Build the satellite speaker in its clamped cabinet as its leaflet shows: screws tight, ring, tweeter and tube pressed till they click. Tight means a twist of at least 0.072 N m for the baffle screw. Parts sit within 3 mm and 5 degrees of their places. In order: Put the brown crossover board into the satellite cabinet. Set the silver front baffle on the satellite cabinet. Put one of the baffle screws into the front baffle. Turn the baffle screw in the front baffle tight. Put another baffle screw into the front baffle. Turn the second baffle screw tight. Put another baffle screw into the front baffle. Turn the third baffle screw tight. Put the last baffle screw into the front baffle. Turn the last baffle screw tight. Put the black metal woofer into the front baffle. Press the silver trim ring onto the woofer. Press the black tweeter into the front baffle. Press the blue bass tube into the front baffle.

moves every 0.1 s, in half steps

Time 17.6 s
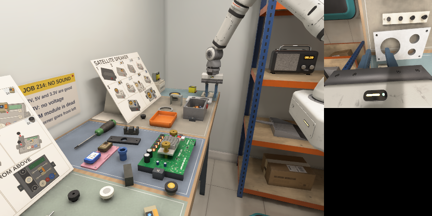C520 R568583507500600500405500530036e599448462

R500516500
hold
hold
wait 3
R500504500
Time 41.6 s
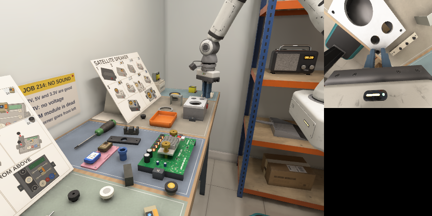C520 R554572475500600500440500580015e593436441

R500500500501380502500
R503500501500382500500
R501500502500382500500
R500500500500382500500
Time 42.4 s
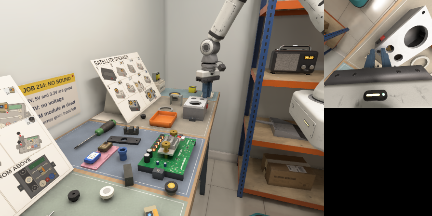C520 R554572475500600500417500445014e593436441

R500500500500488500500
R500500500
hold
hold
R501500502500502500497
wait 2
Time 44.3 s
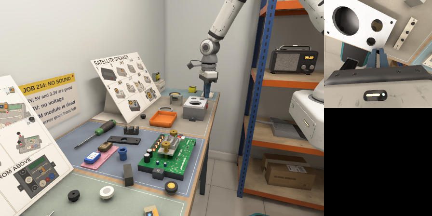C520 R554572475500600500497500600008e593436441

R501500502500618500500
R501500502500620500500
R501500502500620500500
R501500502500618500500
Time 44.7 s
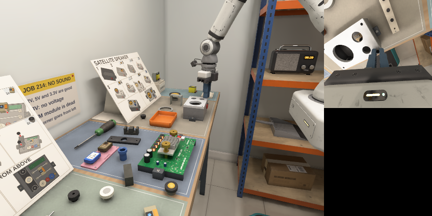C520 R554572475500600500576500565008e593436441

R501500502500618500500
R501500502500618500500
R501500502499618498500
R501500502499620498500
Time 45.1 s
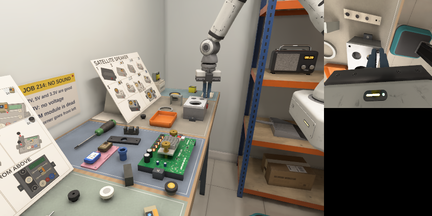C520 R554572475500600500598500482008e593436441

R501500502500620500500
R501500502500618500500
R501500502500618500500
R501500502500618500500
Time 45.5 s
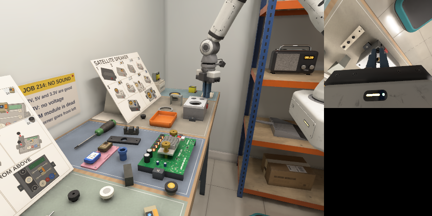C520 R554572475500600500548500412008e593436441

R501500502500620500500
R501500502499616498500
R501500502499594498500
R501500502502564499507
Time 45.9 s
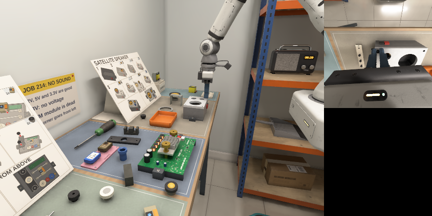C520 R554572475500600499469499405008e593436441

R501500502502512499500
R501500502500460500500
R500500500500418500500
R502500499500394500500
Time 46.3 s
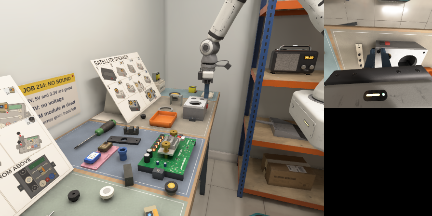C520 R554572475500600500489500401015e593436441

R502500499500384500500
R500500500501382502500
R500500500501382502500
R500498500500382500500
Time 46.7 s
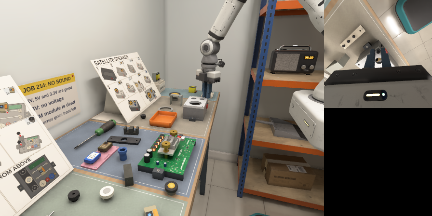C520 R554572475500600500561500421015e593436441

R500498500500380500500
R500500500500380500500
R500500500500382500500
R500500500500382500500
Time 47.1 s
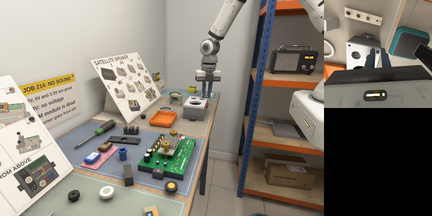C520 R554572475500600500600500509015e593436441

R500500500500382500500
R500500500500382500500
R500500500500382500500
R502500499500382500500
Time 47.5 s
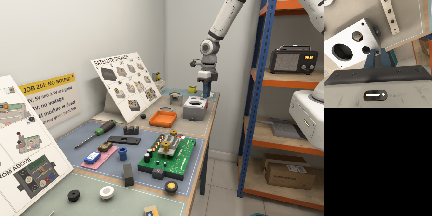C520 R554572475500600500556500583015e593436441

R502500499501382502500
R500498500501380502500
R500498500500380500500
R500500500500382500500
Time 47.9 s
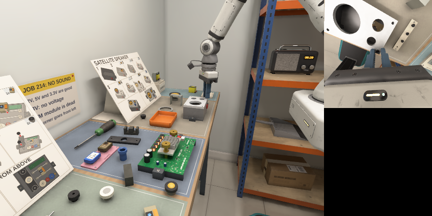C520 R554572475500600500481500598015e593436441

R500500500500382500500
R500500500500382500500
R500500500501382502500
R500500500501382502500
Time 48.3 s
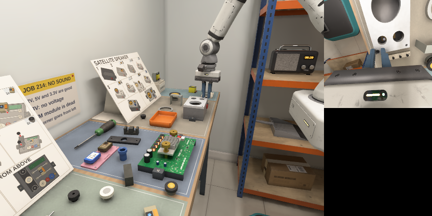C520 R554572475500600500407500537015e593436441

R500498500500382500500
R500498500500384500500
R500500500501406502500
R502500499501432502492
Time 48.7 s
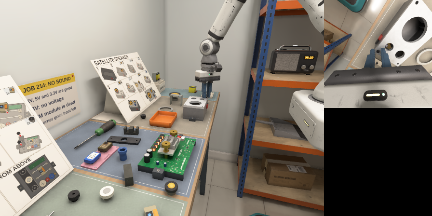C520 R554572475500600500409500458015e593436441

R502500499500464500500
R500500500500488500500
hold
hold
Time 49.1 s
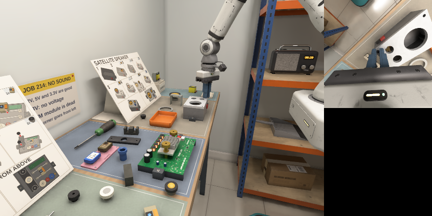C520 R554572475500600500418500443008e593436441

R501500502500502500497
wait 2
R501500502500524500500
R501500502500554500500
R501500502500584500500
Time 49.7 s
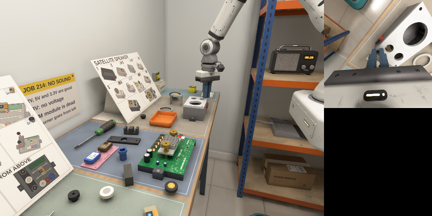C520 R554572475500600500408500460008e593436441

R501500502500608500500
R501500502499618498500
R501500502499620498500
R501500502502620499500
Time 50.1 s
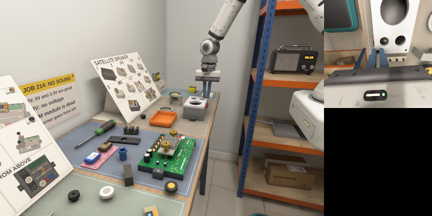C520 R554572475500600499409500541008e593436441

R501500502502622499500
R501500502500622500500
R501500502500620500500
R501500502499618498500
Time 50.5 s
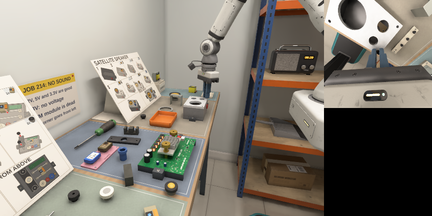C520 R554572475500600500475500597008e593436441

R501500502499618498500
R501500502500620500500
R501500502500620500500
R501500502500618500500
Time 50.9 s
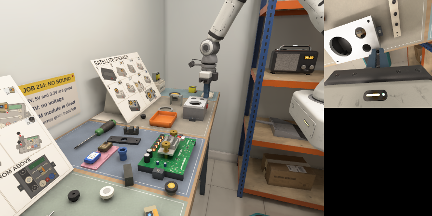C520 R554572475500600500551500586008e593436441

R501500502500618500500
R501500502500620500500
R501500502500620500500
R501500502500618500500
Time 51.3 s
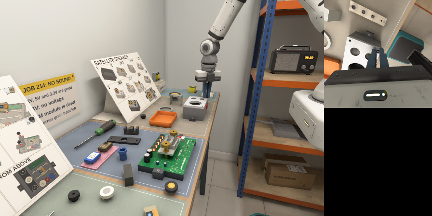C520 R554572475500600500600500504008e593436441

R501500502500618500500
R501500502500620500500
R501500502500620500500
R501500502500618500500
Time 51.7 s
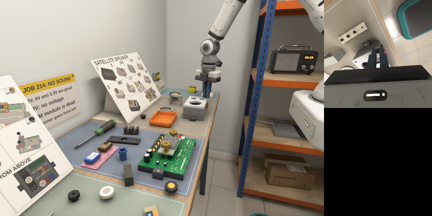C520 R554572475500600500566500424008e593436441

R501500502500618500500
R501500502500620500500
R501500502499616498500
R501500502499594498500
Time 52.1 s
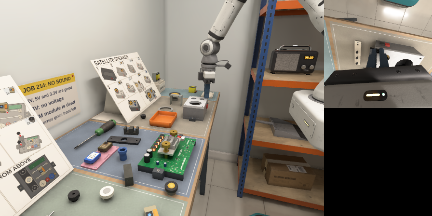C520 R554572475500600500483500401008e593436441

R501500502500564500507
R501500502500512500500
R501500502500462500500
R500500500502420499500
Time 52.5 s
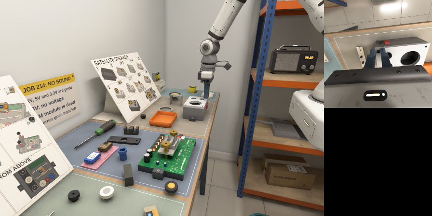C520 R554572475500600500471500404015e593436441

R500500500503394501500
R500500500501382502500
R500500500500382500500
R500500500500382500500
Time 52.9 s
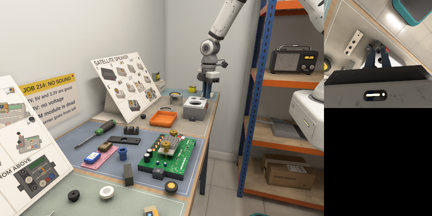C520 R554572475500600500551500414015e593436441

R500498500500382500500
R500498500500382500500
R500500500500382500500
R500500500500382500500
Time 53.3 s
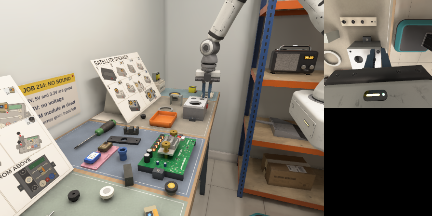C520 R554572475500600500599500486015e593436441

R500500500500382500500
R502500499500382500500
R502500499500380500500
R500500500500380500500
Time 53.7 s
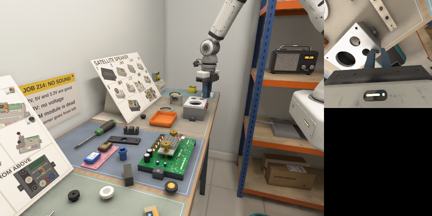C520 R554572475500600500573500568015e593436441

R500498500500382500500
R500500500500382500500
R500500500500382500500
R500500500501382502500
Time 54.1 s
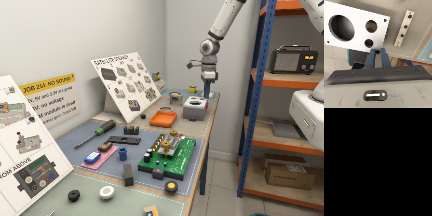C520 R554572475500600500493500600015e593436441

R500500500501382502500
R502498499500382500500
R500498500500386500500
R500500500500406500500
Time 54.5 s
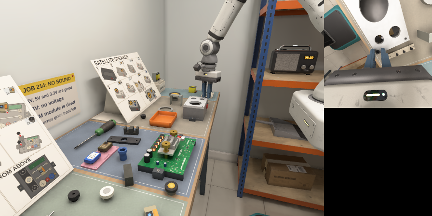C520 R554572475500600500419500559015e593436441

R500500500500432500486
R500500500501464502500
hold
hold
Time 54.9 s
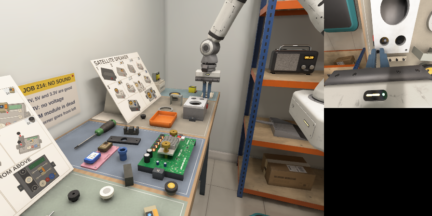C520 R554572475500600500405500530009e593436441

hold
hold
hold
hold
R500500500500522500500
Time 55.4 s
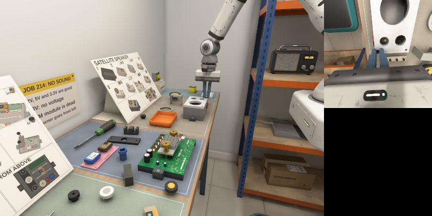C520 R554572475500600500405500532008e593436441

R500500500500548500500
R500500500499576498500
R500500500499596498500
R500500500500606500500
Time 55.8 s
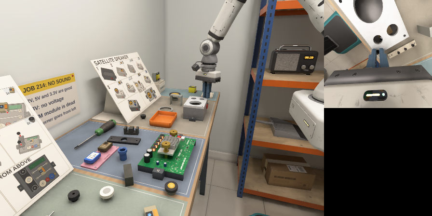C520 R554572475500600500441500581008e593436441

R500500500500608500500
R500500500500608500500
R500500500500608500500
R500500500500608500500
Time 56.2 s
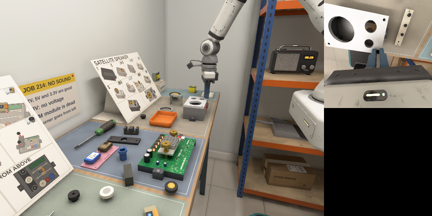C520 R554572475500600500508500600008e593436441

R499500503500608500500
R499500503500608500500
R499500503500608500500
R499500503500610500500
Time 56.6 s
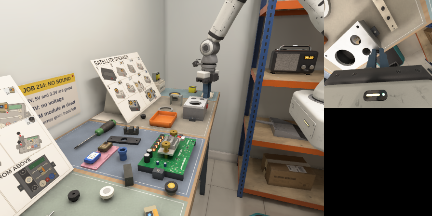C520 R554572475500600500584500554008e593436441

R501500502500610500500
R501500502500608500500
R501500502500604500500
R500500500500486500500
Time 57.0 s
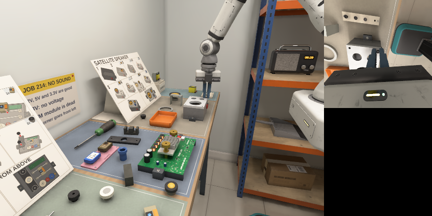C520 R554572475500600500599500488008e593436441

hold
hold
hold
hold
R500500500500522500500
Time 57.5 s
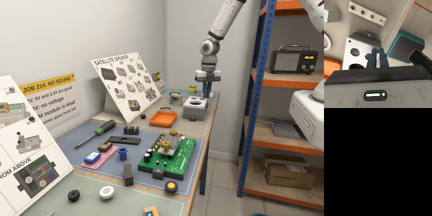C520 R554572475500600500599500513008e593436441

R500500500500550500500
R500500500500578500500
R500500500500598500500
R502500499500606500500
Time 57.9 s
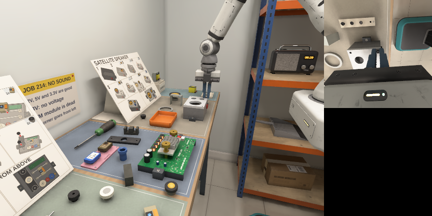C520 R554572475500600500592500460008e593436441

R500500500500604500500
R500500500500586500500
R500500500500562500500
R500500500500534500500
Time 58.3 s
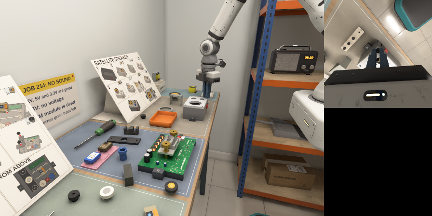C520 R554572475500600500550500414008e593436441

hold
hold
R501500502500500500510
R501500502500500500509
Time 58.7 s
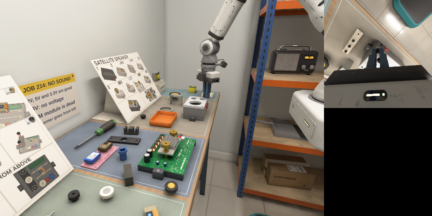C520 R554572475500600500546500411007e593436441

hold
hold
hold
hold
R500488500500486500500
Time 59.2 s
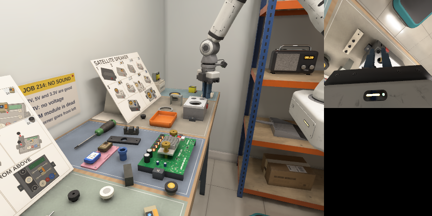C520 R554572475500600500546500411016e593436441

R500476504500470500500
R497478512500448500500
R495490522500428500500
R493498528500414500500
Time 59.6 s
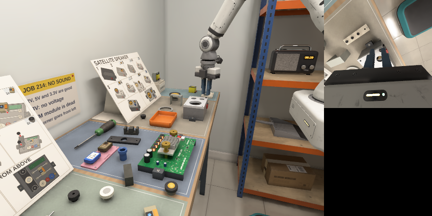C520 R553569478500600500575500434016e594435441

R492500530500406500500
R494500529500404500500
R493500532500404500500
R493502532500404500500
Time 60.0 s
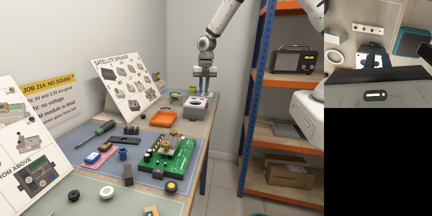C520 R552569485500600500600500499016e594437444

R494504529500402500500
R494506529500402500500
R493510528501404502500
R494518525501404502500
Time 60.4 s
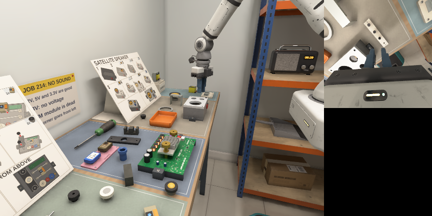C520 R550570491500600500575500566016e593440448

R495522522500404500500
R498528514500412500500
R498532510501426502500
R500534504502454499500
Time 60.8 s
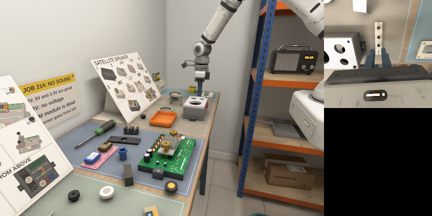C520 R549576494500600500520500598016e590445452

R499530503502480499500
R498520501500494500500
R500506500
hold
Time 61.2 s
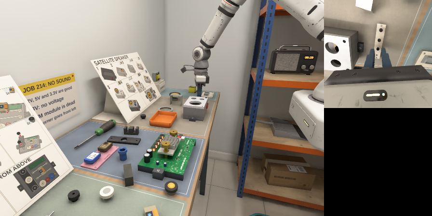C520 R549581495500600500511500599016e589448454

hold
R500506500
R500514500
R500518500
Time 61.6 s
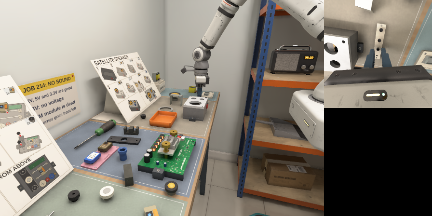C520 R549582495500600500511500599016e588449454

R500518500
R500512500
R500506500501500502484
hold
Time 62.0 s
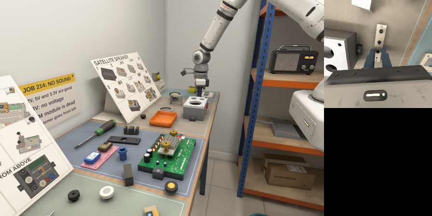C520 R549585495500600500511500599014e587451455

R502500499
hold
hold
hold
R500480500500498500500
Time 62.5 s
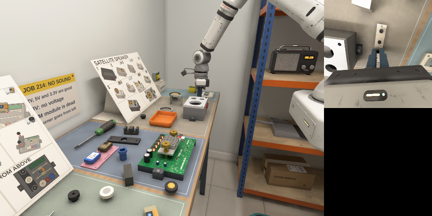C520 R549585495500600500511500599008e587451455

R500460500500490500500
R501442497500462500500
R498434492500430500500
R490436478500412500500
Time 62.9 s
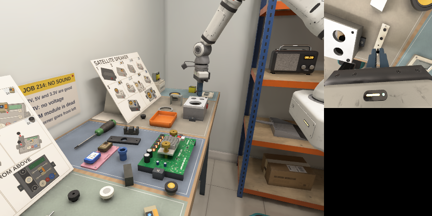C520 R549576494499600500491500600008e591444451

R480446463500404500500
R471464447500402500500
R467484438500402500500
R467496434500402500500
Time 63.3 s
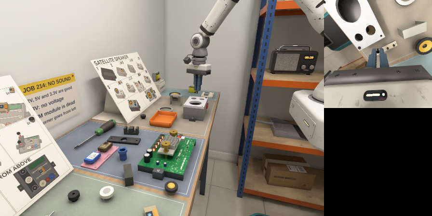C520 R544566484500600500421500562008e591438442

R467498434500400500500
R467498434500400500500
R466500432500402500500
R464500433498402501500
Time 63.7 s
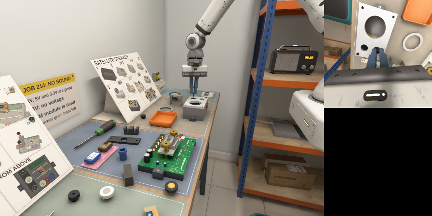C520 R536565469500600500400501492008e587437434

R465500435498402501500
R468500438499410503500
R472500445501422502500
R478504457500448500500
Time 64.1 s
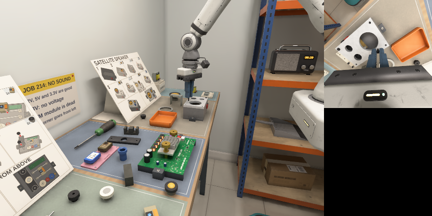C520 R529566456500600500427500431008e583436428

R484506470500472500500
R492504484498488501500
hold
hold
